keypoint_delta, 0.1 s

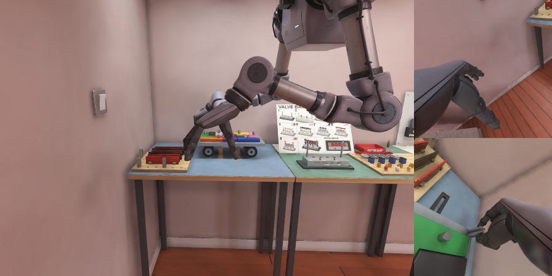R -41 299 1444, 0 94 34, -95 -11 29, 4, tips 14 33 124, 21 58 126, 5 45 63, -12 43 56, -28 41 51. L 13 193 590, 1 100 -9, 100 -2 -9, 96, tips 15 12 123, 26 -105 124, 5 -106 125, -16 -106 122, -40 -102 103. Base. Camera 415, 0 24 97, 100 0 0

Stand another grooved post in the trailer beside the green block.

R500501500505500498496499501t500499500i500501500m500500500r500500500l500500500 L500500500 B500500500
